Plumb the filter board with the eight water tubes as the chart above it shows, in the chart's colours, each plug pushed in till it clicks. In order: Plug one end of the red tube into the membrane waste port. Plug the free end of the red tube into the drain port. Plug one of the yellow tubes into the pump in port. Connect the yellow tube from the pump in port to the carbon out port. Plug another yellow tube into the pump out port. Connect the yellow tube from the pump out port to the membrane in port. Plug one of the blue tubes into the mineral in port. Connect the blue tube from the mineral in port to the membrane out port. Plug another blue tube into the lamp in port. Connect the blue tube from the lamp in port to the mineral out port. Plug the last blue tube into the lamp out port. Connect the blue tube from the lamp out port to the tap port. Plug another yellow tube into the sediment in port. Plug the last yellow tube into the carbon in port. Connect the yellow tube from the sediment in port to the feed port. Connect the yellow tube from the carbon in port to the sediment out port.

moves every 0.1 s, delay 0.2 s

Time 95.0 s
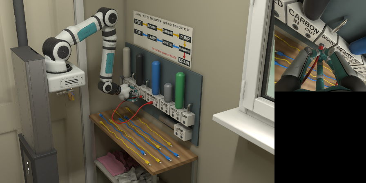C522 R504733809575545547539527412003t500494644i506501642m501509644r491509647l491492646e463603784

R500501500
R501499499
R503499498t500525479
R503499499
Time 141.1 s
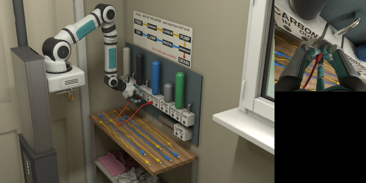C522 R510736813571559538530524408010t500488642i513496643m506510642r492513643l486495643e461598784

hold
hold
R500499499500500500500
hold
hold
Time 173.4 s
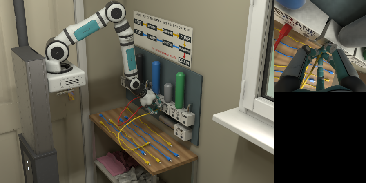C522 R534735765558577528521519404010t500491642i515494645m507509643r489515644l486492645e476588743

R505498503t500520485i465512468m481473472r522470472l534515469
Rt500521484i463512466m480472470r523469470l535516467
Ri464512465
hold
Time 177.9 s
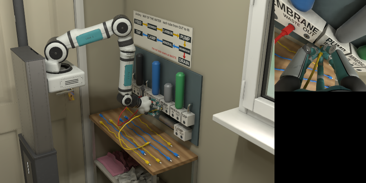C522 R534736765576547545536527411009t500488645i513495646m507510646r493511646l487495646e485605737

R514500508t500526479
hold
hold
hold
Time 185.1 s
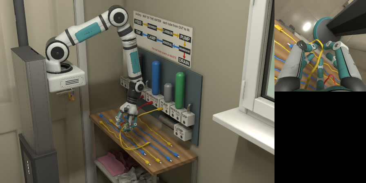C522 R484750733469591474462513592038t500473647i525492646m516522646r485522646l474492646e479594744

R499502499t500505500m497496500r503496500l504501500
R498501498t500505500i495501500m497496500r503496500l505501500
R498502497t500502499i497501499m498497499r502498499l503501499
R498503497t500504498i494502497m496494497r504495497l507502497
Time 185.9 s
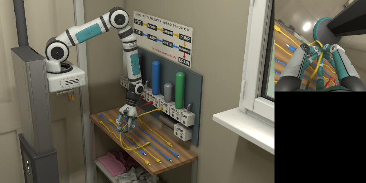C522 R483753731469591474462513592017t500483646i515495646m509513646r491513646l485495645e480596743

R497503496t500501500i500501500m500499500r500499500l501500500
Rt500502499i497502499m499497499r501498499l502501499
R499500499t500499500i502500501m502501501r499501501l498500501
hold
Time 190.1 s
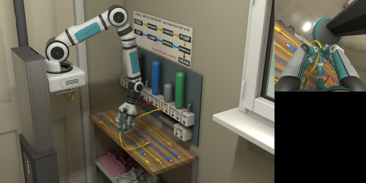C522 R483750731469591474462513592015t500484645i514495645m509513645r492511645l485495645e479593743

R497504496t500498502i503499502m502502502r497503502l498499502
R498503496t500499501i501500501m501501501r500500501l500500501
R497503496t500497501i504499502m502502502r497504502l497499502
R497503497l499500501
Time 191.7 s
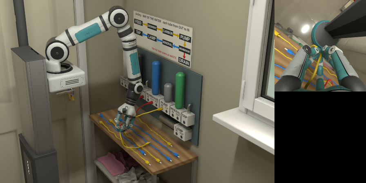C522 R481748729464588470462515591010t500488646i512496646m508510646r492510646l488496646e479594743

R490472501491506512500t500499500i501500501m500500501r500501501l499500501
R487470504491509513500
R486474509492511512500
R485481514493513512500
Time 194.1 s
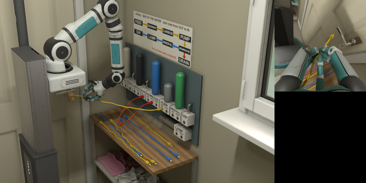C522 R425725790422560519541525588009t500487646i512496647m508510647r493509646l487496647e465587769

R475498506499500494500l502501500
R480498504500500496500
R487498502500500498500
R492498500500501499500r501500500
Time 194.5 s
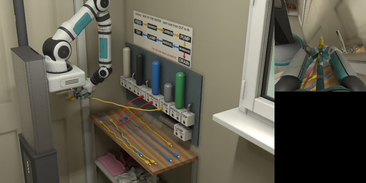C522 R412724794429568518544523587009t500487646i512497647m508510647r493510646l487496647e453581777

R496499500
R498499499500500499500
Rl503500498
hold
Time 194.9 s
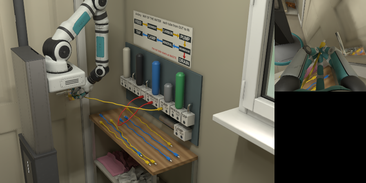C522 R409724795430569518545523586010t500487646i511497647m508510647r493510647l487496647e450579779

hold
hold
R498500499t500499500i502499500m501501500r499501500l501499499
R497499499t500498500i503499500m501502500r498502500l500499499
R495499500
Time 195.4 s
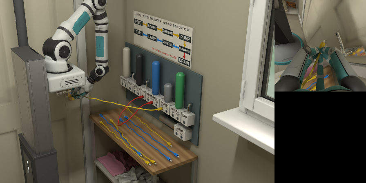C522 R409724795430569518545522587010t500487646i511497647m508510647r493510647l488496647e449579779

R494499500i504499501l500499499
R493499500i505498501l500499499
R493499500i504498501
R495499500i502499501
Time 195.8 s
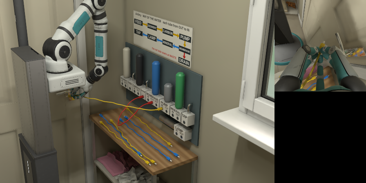C522 R408724795430569518545522587014t500485646i513496646m509512647r491512647l486495646e448579780

R496499499
Ri499501500l501501500
R499499499
Ri498501499r501498499
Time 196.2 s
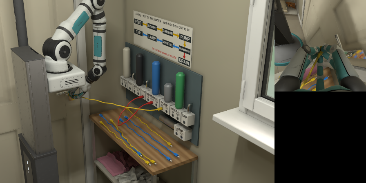C522 R405724796430569518545522587015t500485646i516494647m509512647r490513647l485494646e447579781

Rr502498499
Ri498501499
Rl502502500
Rt500503501i499500500m498496500r501499500l500501500
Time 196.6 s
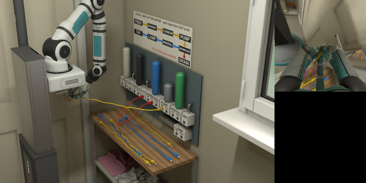C522 R405724796430569518545522587015t500485646i515495647m509512647r490513647l485494647e447579781

Rt500504501m497495500
R501499498t500505500i500499500m496495499r501499499
R504499498t500506496i493502496m494492494r506492494l509503495
R507500498t500517488i477508484m485479481r516478482l525508483
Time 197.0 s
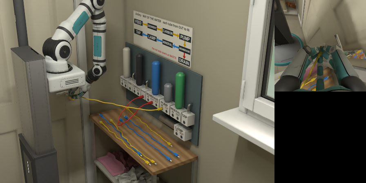C522 R405724796430569518545522587013t500487647i515495647m508511648r490514648l484495647e447579781

R510500497498501498500t500523482i470510476m481472472r521472474l533511474
R514500498494503494500t500522484i473509479m481474474r519474476l530511476
R518500499490506489500i475508480l529511477
R523499501487510484500
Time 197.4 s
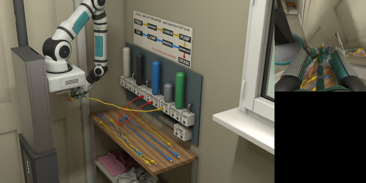C522 R408724795431570518545523586008t500489646i509497644m506509646r492511646l487495645e448578780

R528499503485514479500
R531499507485517477500t500524482i472509476m479471470r520471473l532512473
R532499509488519477500t500527479i469510471m478469465r522469468l535513468
R531498510492520478500t500529476i466511467m476467460r523467463l537514463
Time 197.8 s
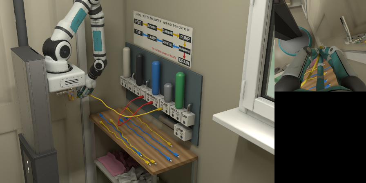C522 R421725796454588511566525571007t500490646i509497643m506509646r493511645l488495645e437568776

R528498510495521480500
R525499510498520482500l537514464
R522499510500518484500
R520499509502517487500
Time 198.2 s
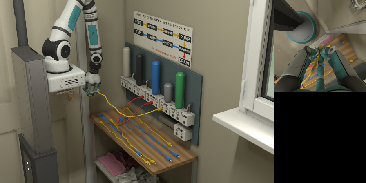C522 R433725800482598509587512548006t500490645i509497643m506509646r493511645l488495645e431564775

R519499508504517488500
R518499507504517489500t500527478i468510470m477468463r522468466l535513467
R518499508505516489500t500522484i474508478m480473473r518473475l530511476
R519499509506517489500t500525481i471509474m479470468r520470471l533513471
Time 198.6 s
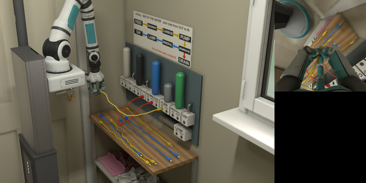C522 R444724806508599512597490520006t500490645i509497643m506509646r493511645l488495645e427564776

R520499510507518489500m479471468
R522499511510520489500
R525499513513522489500t500528478i468510469m477468463r522468466l536514466
R528500513517524489500t500529476i466511467m476467460r523467463l537514464
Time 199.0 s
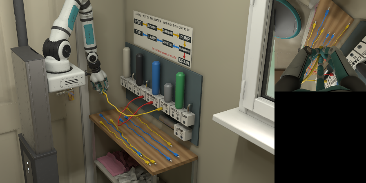C522 R452724810524596516597476497007t500490645i509497643m506509646r493511645l488495645e427565779

R529500513519524490500
R529500513522524492500
R530501511524524493500
R530503508525523495500
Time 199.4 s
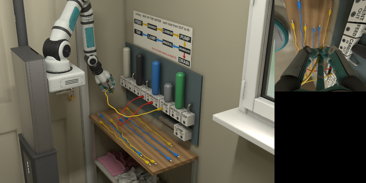C522 R464724816545586525585467458006t500490645i509497643m506509646r493511645l489495645e428570784

R530504505525521497500
R529508500526521498500
R527513494527521499500
R522517491525518501500
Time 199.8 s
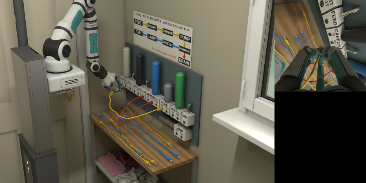C522 R478725821561571535562483424006t500490645i509497643m506509646r493511645l489495645e435579790

R516516494521513501500
R510513497516509501500
R506508499511506501500
R504503500507503500500t500525481i471509474m478471468r520470471l533513471
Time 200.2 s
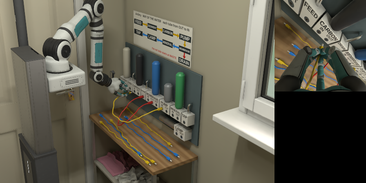C522 R488731819571558540540514409006t500490645i509497643m506509646r493511645l489495645e444593795

R503501500504502500500t500521485i476508480m481475475r517475477l528511478
R501500499502501500500
R500500498
hold
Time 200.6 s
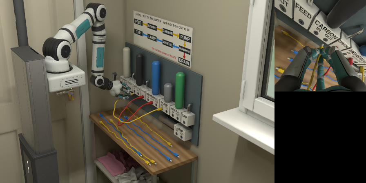C522 R490734820573553543534525409007t500490645i509497643m506509646r493511645l488495645e447599796

hold
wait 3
R500498498
hold
R500499498
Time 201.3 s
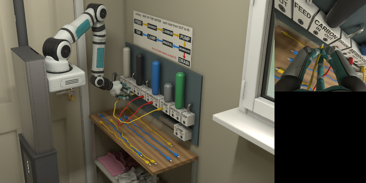C522 R491734820573553543534526410007t500490645i509497643m506509646r493511645l488495645e447599796

hold
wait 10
R505500502502501498500
R509501504504502496500
R511501505503501496500
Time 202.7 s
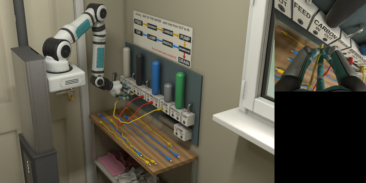C522 R491734819573553543534526410007t500490645i509497643m506509646r493511645l488495645e447599796

R509501504
R507500502
R505501500
R504502499
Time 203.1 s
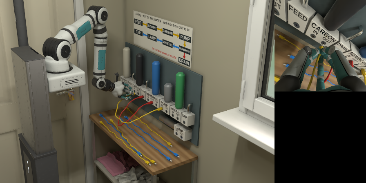C522 R495734822576548543534527410007t500490645i509497643m506509646r493511645l488495645e449603797

R503502499
R502501499
Rt500522484i474508478m480473472r518473475l530512475
R502499500t500525481i471509474m478470468r520470470l533513471
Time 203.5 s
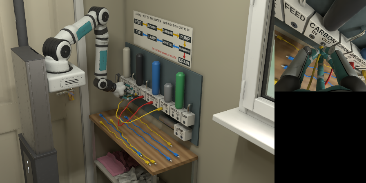C522 R497735822576548543534527410007t500490645i509497643m506509646r493511645l488495645e450604796

R503499501t500528478i468510470m477468463r522468466l536514466
R504499502t500529477i467511468m476467461r523467464l537514464
R504499502
R504499502
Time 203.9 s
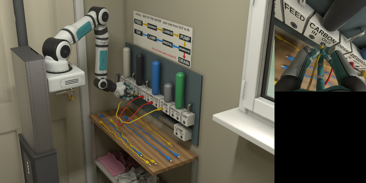C522 R497735822576548544534527410007t500490645i509497643m506509646r493511645l488495645e450604796

R505500502
R504500501
hold
hold
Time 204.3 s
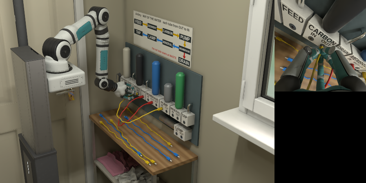C522 R499735823576548543534527410006t500490645i509497643m506509646r494511645l489495645e451604796

R505500502
R507500503
R509500504
R511500505
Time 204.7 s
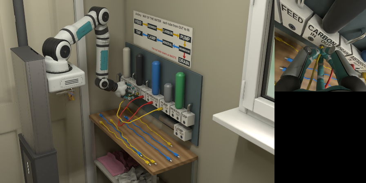C522 R499735824576548543534527410006t500490645i509497643m506509646r493512645l488495645e451604795

R512500506
R511500506
R511500506
hold
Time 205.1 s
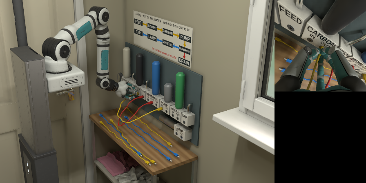C522 R500735824576548543534527410006t500490645i509497643m506509646r493512645l488495645e452603795

hold
R505500502t500525480i470509473m478470466r520469469l533512469
R500499499t500509491i487504489m489485484r510484486l517507486
R497498497t500489500i509497501m504506498r496503499l494499499
R495497495t500483502i518494504m510514501r490511502l485497502
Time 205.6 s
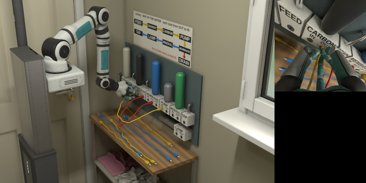C522 R500735824576548543534527410006t500490645i509497643m506509646r493512645l489495645e452603795

R490494493t500481502m511516502r489513502l483497502
R486490491500500500500t500489501i512496503m509512502
R483487490498500500500t500497500m503504501r497504501l495499501
R482484490495499499500
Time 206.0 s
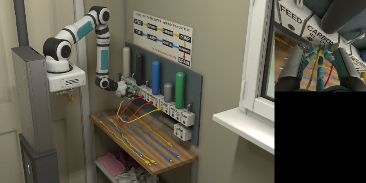C522 R499734823576548543534527410032t500475646i522493646m513519646r486519646l477493646e451602795

R481483491487496497500l501500500
R480485492479494496500
R479488492476493496500l501500500
R477492492475492497500
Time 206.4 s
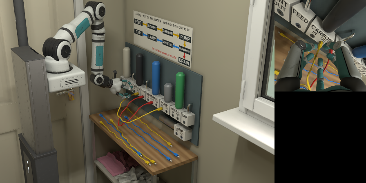C522 R491728819576551541537518409041t500471646i526491646m517523647r483523647l472491647e444595795

R476495492475491498500
R475496493476491499500
R474497494477490501500
R473498496477489502500
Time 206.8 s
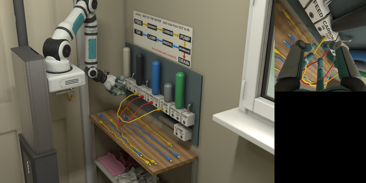C522 R480725816574561528550479416041t500471646i527491646m516523647r483523647l473491647e431584796

R472498497477488503500
R471500499478487505500
R470503500479486507500
R471507502480486508500
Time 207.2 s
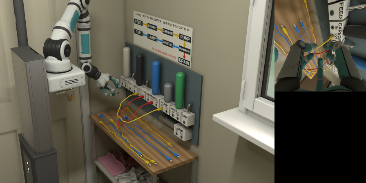C522 R468725815568572517564455437041t500471646i527491646m516523647r483523647l473491646e421578794

R473513503481486510500
R476519504482486513500
R481527503483486515500
R486532503486486517500
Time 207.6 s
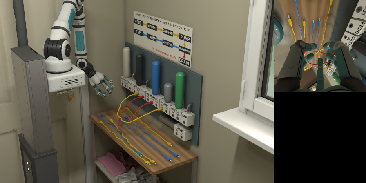C522 R456728816557582509578450462041t500471646i527491646m516523647r483523647l473491646e417576794

R491534503489487518500
R493534503493488518500
R495533502497489517500
R497532501499489516500
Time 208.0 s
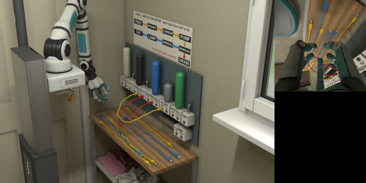C522 R449744818532595499594468492041t500471646i527491646m516523647r483523647l473491646e424586800

R498530500502489514500
R498528500504490512500
R499520499503493509500
R500511500502496505500
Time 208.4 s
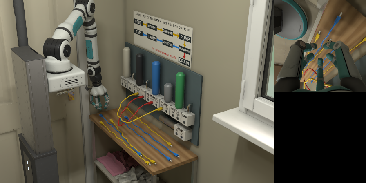C522 R447756819513599501599487506041t500471646i527491646m516523647r483523647l473491646e432594802

R499506500501497503500
R498506498501498503500
R499506497502498503500
R501507498502498502500
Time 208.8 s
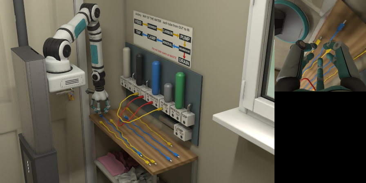C522 R446763820503600505599496513041t500471646i527491646m516523647r483523647l473491646e437600802

R501507499503498501500
R499506499503498501500
R498506498503498502500
R499510498504497503500
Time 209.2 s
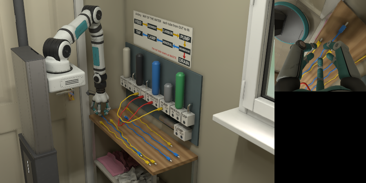C522 R446767820499600507599500516041t500471646i527491646m516523647r483523647l473491646e440604801

R500515497504496504500
R500515499503497503500
R500512499
R499508499
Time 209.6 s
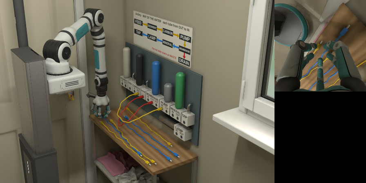C522 R446771820494599511598503520041t500471646i527491646m516523647r483523647l473491646e443608801

R499503499
R499501498
hold
R500500498
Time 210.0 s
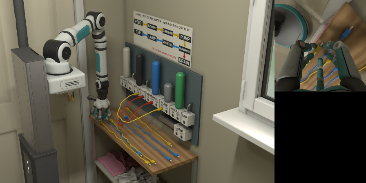C522 R446775820493599512598504521041t500471646i527491646m516523647r483523647l473491646e445612802

hold
hold
hold
R500506495
R500513492
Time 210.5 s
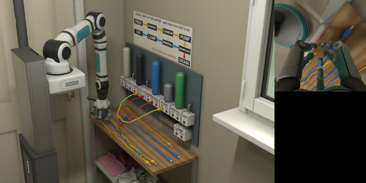C522 R446775820493599512598504521041t500471646i527491646m516523647r483523647l473491646e445612802

R500514494
R500511497
R500508499
R499506499
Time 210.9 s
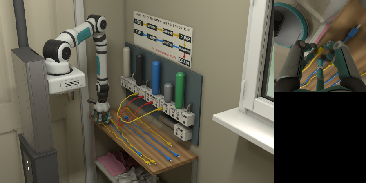C522 R446780818493599512598504522041t500471646i527491646m516523647r483523647l473491646e446616802

R500503499
hold
hold
hold
